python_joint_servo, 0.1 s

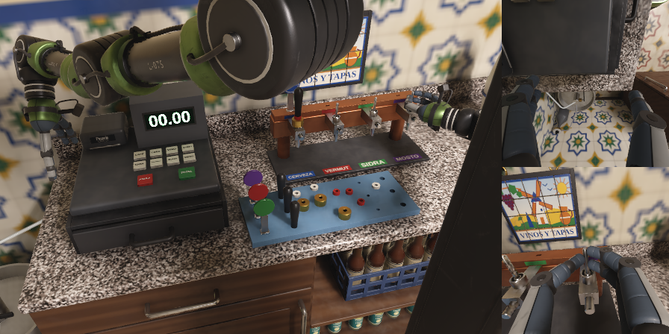R joints 30 7 77 88 -69 -2, 672 -359 1110, 100 -1 -8, -1 -100 1, 3, tips 0 -9 145, 12 10 147, -12 10 147. L joints 35 63 24 -28 -116 -48, 580 627 1150, 0 0 -100, -99 12 0, 126, tips 0 75 145, 12 -74 147, -12 -74 147. Torso joints 825. Base. Camera -289 327 1687, 79 -15 -60, -21 -98 -4
right.servo_j([0.518, 0.124, 1.352, 1.539, -1.208, -0.033])
right.gripper.move(0.003)
right.move_thumb(0.000, -0.009, 0.145)
right.move_index(0.012, 0.010, 0.147)
right.move_middle(-0.012, 0.010, 0.147)
left.servo_j([0.611, 1.102, 0.414, -0.497, -2.020, -0.835])
left.gripper.move(0.126)
left.move_thumb(0.000, 0.075, 0.145)
left.move_index(0.012, -0.074, 0.147)
left.move_middle(-0.012, -0.074, 0.147)
torso.move(0.825)
base.move(0.000, 0.000, 0.000)

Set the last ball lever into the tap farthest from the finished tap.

right.servo_j([0.516, 0.127, 1.340, 1.542, -1.206, -0.041])
right.gripper.move(0.000)
right.move_thumb(0.000, -0.003, 0.143)
right.move_index(0.012, 0.005, 0.144)
right.move_middle(-0.012, 0.005, 0.145)
left.servo_j([0.611, 1.104, 0.412, -0.497, -2.019, -0.834])
